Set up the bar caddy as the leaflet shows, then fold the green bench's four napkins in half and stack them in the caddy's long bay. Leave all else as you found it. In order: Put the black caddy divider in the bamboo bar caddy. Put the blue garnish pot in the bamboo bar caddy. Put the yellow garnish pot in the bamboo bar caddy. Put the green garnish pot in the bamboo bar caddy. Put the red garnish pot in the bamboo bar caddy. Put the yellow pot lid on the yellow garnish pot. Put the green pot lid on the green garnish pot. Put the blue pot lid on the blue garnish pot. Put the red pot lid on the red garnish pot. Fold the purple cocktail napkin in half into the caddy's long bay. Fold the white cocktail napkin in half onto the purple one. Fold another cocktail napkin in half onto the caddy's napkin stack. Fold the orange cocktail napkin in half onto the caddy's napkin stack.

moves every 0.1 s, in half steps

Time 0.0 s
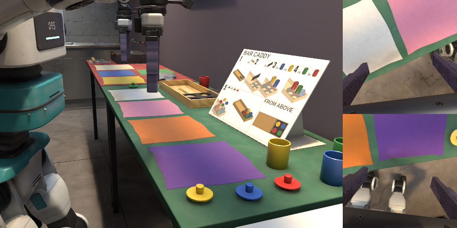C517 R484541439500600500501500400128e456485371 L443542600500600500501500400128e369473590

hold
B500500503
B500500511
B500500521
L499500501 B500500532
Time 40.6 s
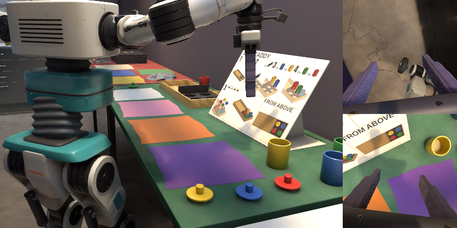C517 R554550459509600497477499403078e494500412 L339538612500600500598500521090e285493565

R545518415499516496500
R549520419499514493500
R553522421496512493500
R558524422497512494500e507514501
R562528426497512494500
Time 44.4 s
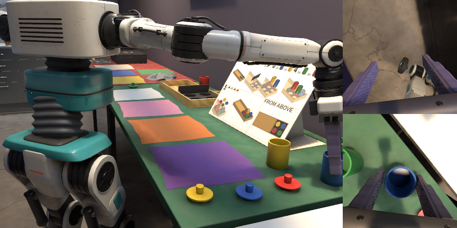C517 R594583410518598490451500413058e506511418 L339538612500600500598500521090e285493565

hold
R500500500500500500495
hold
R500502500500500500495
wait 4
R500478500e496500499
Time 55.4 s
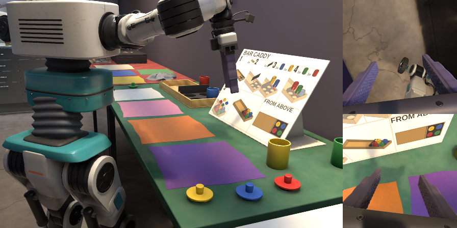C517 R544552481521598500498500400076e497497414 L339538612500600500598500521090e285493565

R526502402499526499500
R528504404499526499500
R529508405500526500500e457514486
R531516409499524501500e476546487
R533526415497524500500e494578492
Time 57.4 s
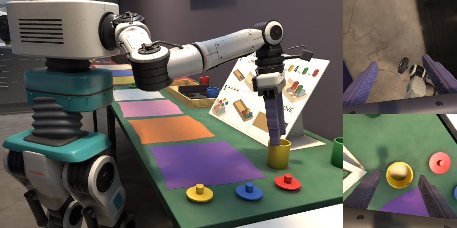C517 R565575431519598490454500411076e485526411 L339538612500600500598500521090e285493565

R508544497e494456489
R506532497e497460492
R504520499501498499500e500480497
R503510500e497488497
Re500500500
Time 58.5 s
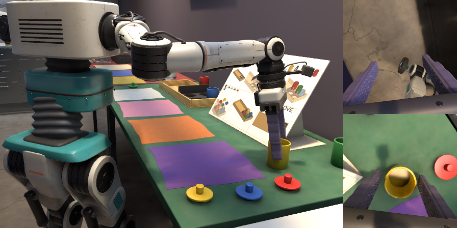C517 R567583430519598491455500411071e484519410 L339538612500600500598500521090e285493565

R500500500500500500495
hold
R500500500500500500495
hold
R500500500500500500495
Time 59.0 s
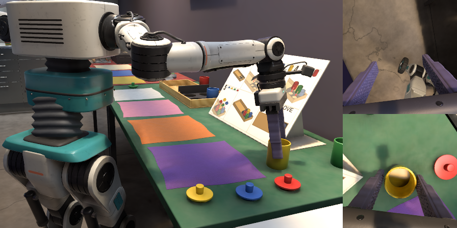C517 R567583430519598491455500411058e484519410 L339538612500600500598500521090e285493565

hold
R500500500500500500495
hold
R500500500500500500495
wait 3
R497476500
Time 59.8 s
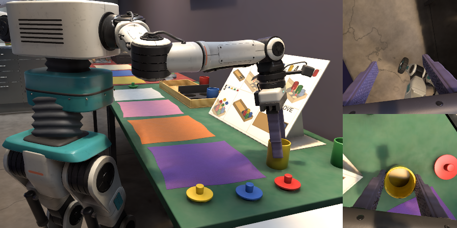C517 R567582430519598491455500411055e484519410 L339538612500600500598500521090e285493565

R496452499
R491432497
R490420501e500474497
R486420511e501478499
R483428526500496500500e507480501
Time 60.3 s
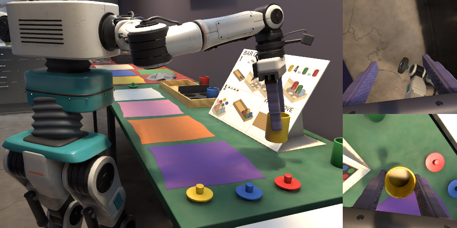C517 R565564431519598491455500411055e484513409 L339538612500600500598500521090e285493565

R480440545500484500500
R478454562500476500500
R474464578500472500500
R471472586501470501500
R469476591500470503500e531496508
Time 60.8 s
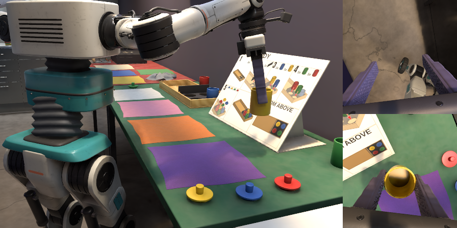C517 R557551451521598495478500403055e487508409 L339538612500600500598500521090e285493565

R471478592501470501500e537500511
R471482592501470501500e541500512
R471484592501470501500
R472486593500472500500e547478521
R472488593500472500500e547466524
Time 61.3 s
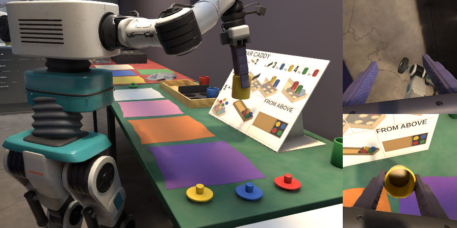C517 R550547474521598500503499400055e498506414 L339538612500600500598500521090e285493565

R471492595501472501500e547456529
R471496595503474500500e550462535
R471498595503474500500
R474496595501472501500
R474496595501472501500
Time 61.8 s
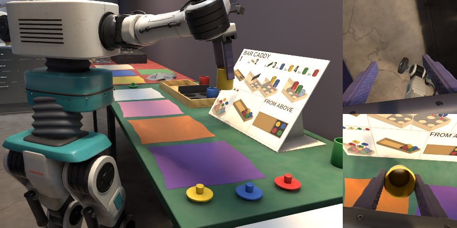C517 R541545503520598506531500405055e515499425 L339538612500600500598500521090e285493565

R474498595500474500500
R471498595500474500500
R471496595501472501500
R474496595503472500500
R476498595501474499500
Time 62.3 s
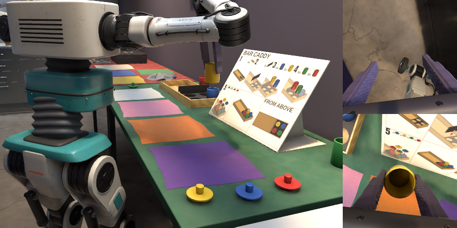C517 R533544529518598511554500416055e534503450 L339538612500600500598500521090e285493565

R479500595500474500500
R484500596500472500500e533526606
R489502596501474499500e522520597
R495504596501476499500
R502506595501478499500
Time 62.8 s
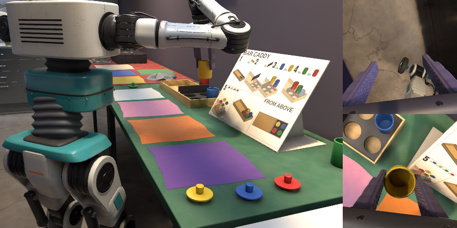C517 R530545556514598514573499432055e542511479 L339538612500600500598500521090e285493565

R505508595503480500500e499504581
R510510595503480500500e496496569
R516508595501478499500e492498571
R518510596501478499500e488500572
R519512597503480500500
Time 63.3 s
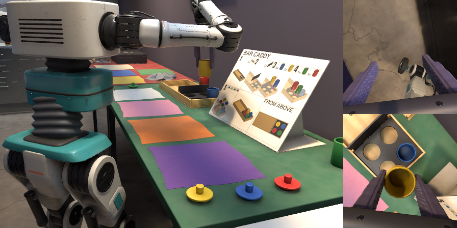C517 R533548582511598517585500448055e540511501 L339538612500600500598500521090e285493565

R520512596503480500500
R519512595501480499500
R519514592503480497500
R517520585503480497500
R516540564501486499500
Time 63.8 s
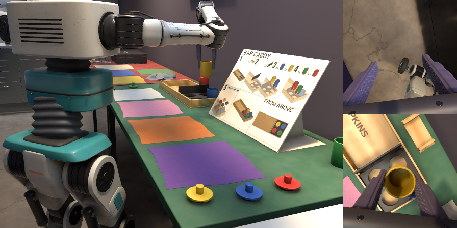C517 R537553606507598518594500465055e532510521 L339538612500600500598500521090e285493565

R512558542503492500500
R507568521
R506566506
R503552500
R501538499
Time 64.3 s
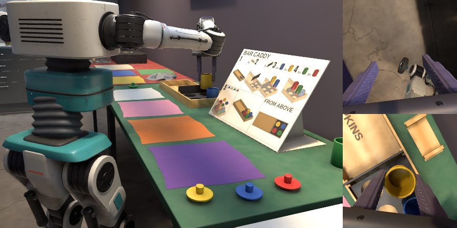C517 R539569611507598520594500467055e530517524 L339538612500600500598500521090e285493565

R500520497
hold
R500500500
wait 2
R496502499
R494508497
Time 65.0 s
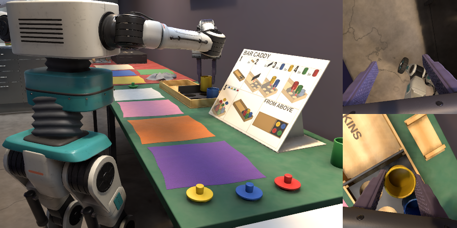C517 R538571610507598520594500467055e531518523 L339538612500600500598500521090e285493565

R497514497
R499518499
R499520499
R500522500
R500522500
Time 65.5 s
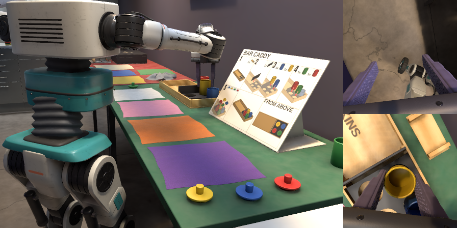C517 R538576610507598520594500467055e531520522 L339538612500600500598500521090e285493565

R500522500
R500518500
R500516500
R500512500
R500508500
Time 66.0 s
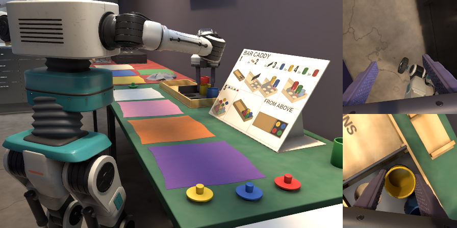C517 R538581610507598520594500467055e531522522 L339538612500600500598500521090e285493565

hold
hold
R500500500500500500511
hold
hold
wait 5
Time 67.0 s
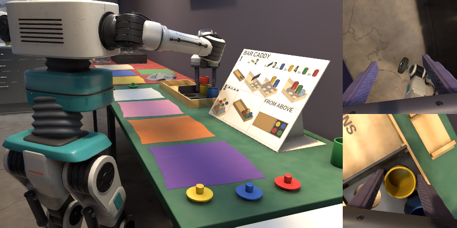C517 R538581610507598520594500467066e531522522 L339538612500600500598500521090e285493565

R499476499
R497450494
R496428490
R496420484
R494422475500502500500
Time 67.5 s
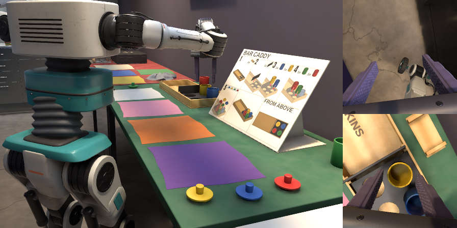C517 R537569608507598520594500467066e532517521 L339538612500600500598500521090e285493565

R490432459500506500503
R490448439500514500500
R487464422499522501505
R485478410497526500500
R484486403497526500500
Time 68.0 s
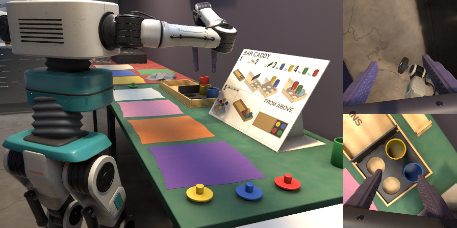C517 R534554593510598519589500455071e538513508 L339538612500600500598500521090e285493565

R482488398499526501500
R482488398499526501504
R485490398499526501500
R487490400499526501500
R491490398497526503500
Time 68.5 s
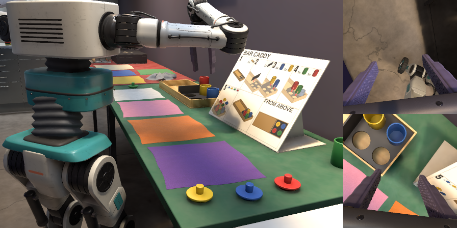C517 R530550563515597516574500433075e542511485 L339538612500600500598500521090e285493565

R495492400497526503503
R501496400499524501500
R507496400499522501500
R514496401499520501500
R519498401499518501500
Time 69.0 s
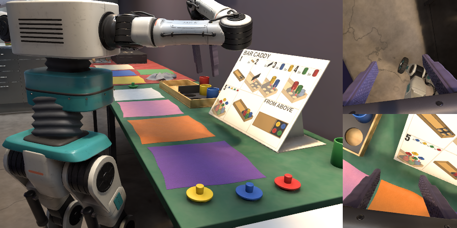C517 R531548535518598513557500418078e538506458 L339538612500600500598500521090e285493565

R525500401499516501500
R529502402499516499500e437482396
R531502404499516499500
R533502404500516500500
R535502402500518500500
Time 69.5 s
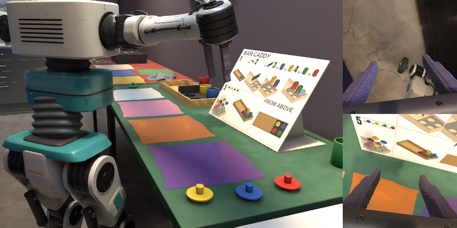C517 R538549511520597510545500411078e519501429 L339538612500600500598500521090e285493565

R532502402499518499500
R532502402499516499500
R533500404499516499500e426514452
R533502404499518499500
R535502402499518499500
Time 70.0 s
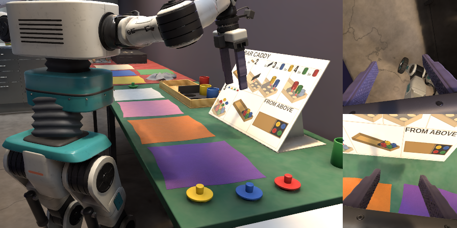C517 R548549481522597507529500404078e497502414 L339538612500600500598500521090e285493565

R535500402499518499500
R532502402499516499500
R532502402499516499500
R533502404499518499500e470520490
R538502408499518499500e484536493
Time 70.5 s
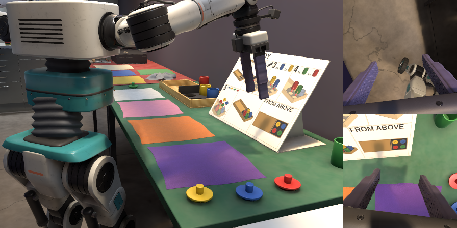C517 R557550454524597503513500401078e484505409 L339538612500600500598500521090e285493565

R542506412499516499500e497530500
R552510419499514499500e507514501
R562512432500510497500e520504506
R575516444e535498510
R585520454e551496517
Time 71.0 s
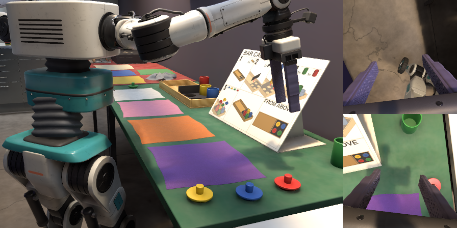C517 R572553434525597502503501400078e488509410 L339538612500600500598500521090e285493565

R589524464497500497500e560498522
R592526475e565500528
R590534491e565504534
R586538507e567504538
R578538518e560504539
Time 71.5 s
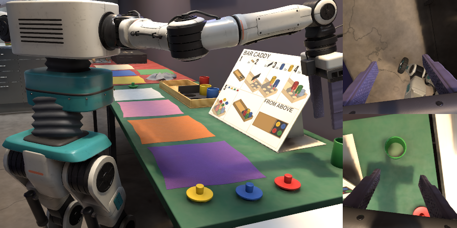C517 R596561428525597501503500400078e506509418 L339538612500600500598500521090e285493565

R565534525e553506538
R550526524500500497500
R534518517e527496521
R518508507e513490510
R507502504
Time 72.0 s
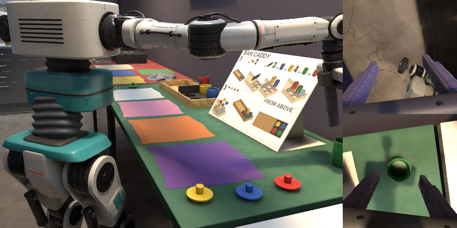C517 R608568432526597501503500400078e516509425 L339538612500600500598500521090e285493565

hold
hold
R503512500500502500500
R506524500500504500500
R511534503500506500500
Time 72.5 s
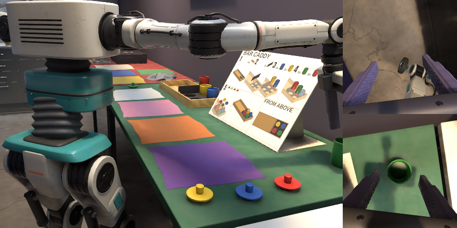C517 R608570432526597500501500400078e516510426 L339538612500600500598500521090e285493565

R511542503500506500500
R513546504500506500500
R513542501500508500500
R510532501
R507520501501504499500
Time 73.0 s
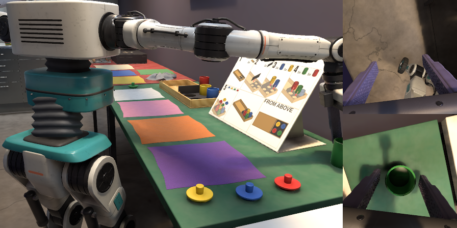C517 R612581433526597499495500400078e519512429 L339538612500600500598500521090e285493565

R503508500
hold
hold
R500500500499500499495
hold
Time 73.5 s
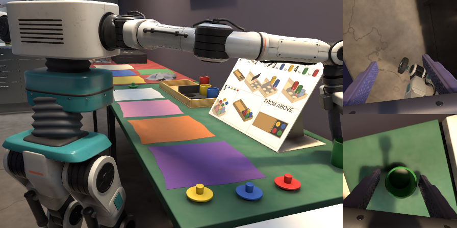C517 R612583433527596498494500400078e519512429 L339538612500600500598500521090e285493565

hold
R500500500500500500495
hold
R500500500500500500495
hold
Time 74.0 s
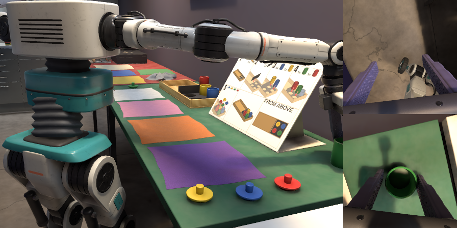C517 R612583433527596498494500400065e519512429 L339538612500600500598500521090e285493565

R500500500501500501495
hold
R500500500500500500495
hold
R500500500500500500495
hold
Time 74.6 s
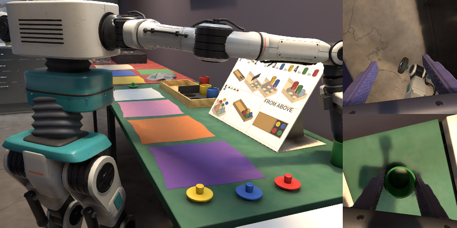C517 R612583433526597499494500400055e519512429 L339538612500600500598500521090e285493565

hold
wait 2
R496478496e494500494
R490454493e489496489
R483436489
R477426489
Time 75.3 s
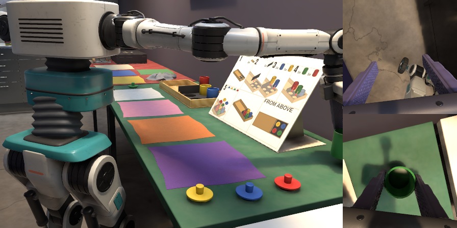C517 R610574432526596499494501400055e517511427 L339538612500600500598500521090e285492565

R459432485499506501500
R441442483500512500500
R425452482500514500500e433494454
R414460482501516501500e433498457
R412466489501516501500
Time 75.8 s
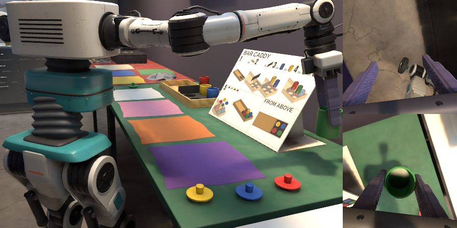C517 R593558427527596495484500401055e502507416 L339538612500600500598500521090e285493565

R415470498501516501500
R419474510501512501500
R427478523500508503500e455500483
R434482541500498503500
R438486557501490501500
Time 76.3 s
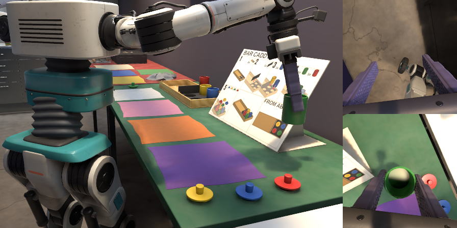C517 R572551431526596493476499403055e487506409 L339538612500600500598500521090e285493565

R444488571501486501500
R448490581503484503500e491502497
R451494587503484503500e504504501
R452494588501486501500e513500504
R454494589501486501500e521496507
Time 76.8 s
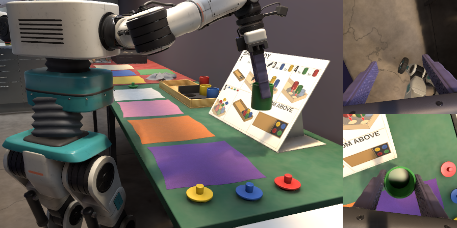C517 R558548452527596496489499401055e485505409 L339538612500600500598500521090e285493565

R455494591501484501500e530496510
R458496591503482503500
R462496592501480501500
R464498594501476501500
R467498596501474501500
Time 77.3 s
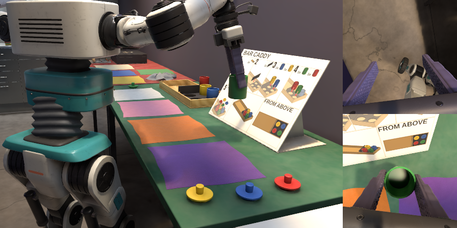C517 R547547475527596500504499400055e495503413 L339538612500600500598500521090e285493565

R469500596501474501500
R471502595501476501500e574498542
R471500595501476501500e579502553
R471500595501474501500
R471500595500474500500
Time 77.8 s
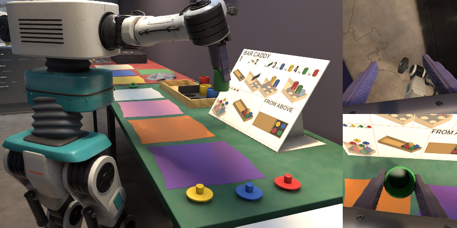C517 R539546501525597507528499404055e516501426 L339538612500600500598500521090e285493565

R472500596500476500500
R472500596503476500500
R472502596503474500500
R472502596501474501500
R475502596500476500500
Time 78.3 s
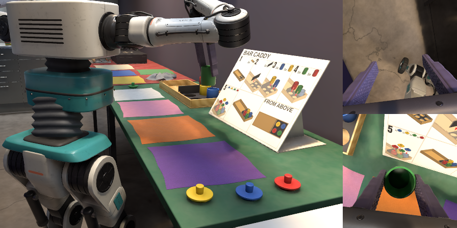C517 R530547530522597513552500415055e535505453 L339538612500600500598500521090e285493565

R479506595500476500500
R482508595501476499500
R486510596503478500500e516518595
R491512598503482500500
R495512596501482499500
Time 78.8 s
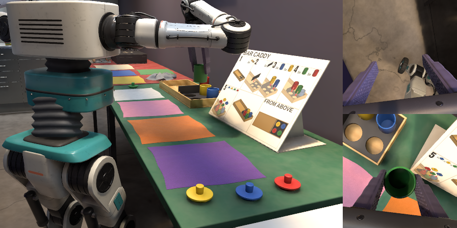C517 R526549557519597517568500427055e542511481 L339538612500600500598500521090e285493565

R498516596501482499500
R499518595503482500500
R501522591501482501500
R500536574501486499500
R500552554501490499500
